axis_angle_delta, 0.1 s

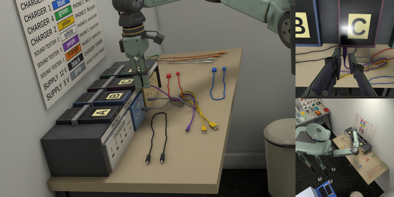R 511 377 933, 0 0 -100, 72 -69 0, 16. Base. Camera -564 892 1360, 83 -40 -38, -49 -86 -17

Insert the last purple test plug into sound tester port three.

position: 0.0 0.0 0.1; rotation: 0.92 -0.34 0.19 0.1; gripper: 2.2
base: 0.0 0.0 0.0
